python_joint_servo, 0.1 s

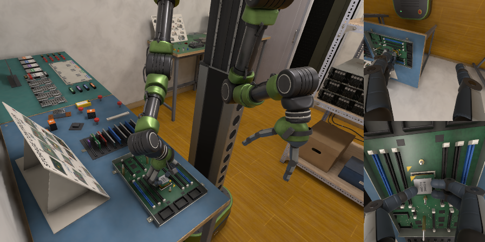R joints -41 30 45 30 -105 47, 415 148 32, -3 0 -100, 100 -9 -3, 23, tips 0 -21 129, 12 20 131, -12 20 130. L joints 56 -15 142 -6 -101 -146, 258 431 254, 18 -26 -95, 4 97 -25, 126, tips 0 75 145, 12 -74 147, -12 -74 147. Torso joints 777. Base. Camera 805 569 702, -61 -55 -57, -70 71 7
right.servo_j([-0.719, 0.531, 0.792, 0.523, -1.831, 0.812])
right.gripper.move(0.023)
right.move_thumb(0.000, -0.021, 0.129)
right.move_index(0.012, 0.020, 0.131)
right.move_middle(-0.012, 0.020, 0.130)
left.servo_j([0.983, -0.255, 2.479, -0.098, -1.756, -2.549])
left.gripper.move(0.126)
left.move_thumb(0.000, 0.075, 0.145)
left.move_index(0.012, -0.074, 0.147)
left.move_middle(-0.012, -0.074, 0.147)
torso.move(0.777)
base.move(0.000, 0.000, 0.000)

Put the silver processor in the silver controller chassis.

right.servo_j([-0.718, 0.549, 0.740, 0.529, -1.808, 0.803])
right.gripper.move(0.008)
right.move_thumb(0.000, -0.017, 0.127)
right.move_index(0.012, 0.018, 0.130)
right.move_middle(-0.012, 0.017, 0.129)
left.servo_j([0.984, -0.255, 2.480, -0.096, -1.757, -2.549])
